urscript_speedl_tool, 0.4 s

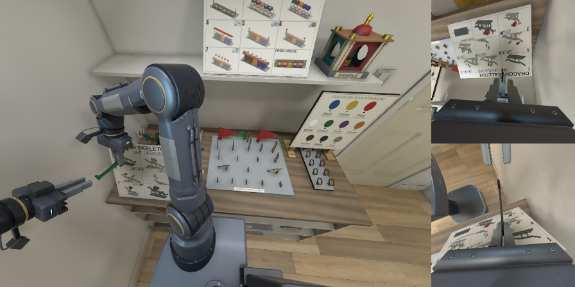R -377 474 313, -18 93 -31, -93 -6 36, 3. L -419 431 201, 27 58 77, -93 -5 36, 18. Base. Head -86 49. Camera 761, 0 76 65, 100 0 0

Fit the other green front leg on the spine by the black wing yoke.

speedl(in_tool([0.000, 0.001, -0.001, 0.00, 0.00, 0.00]), a=5) # right
rq_move(255) # right
speedl(in_tool([0.001, -0.003, 0.019, 0.00, 0.00, 0.00]), a=5) # left
rq_move(213) # left
set_base([0.000, 0.000, 0.000])
set_head([0.00, 0.00])
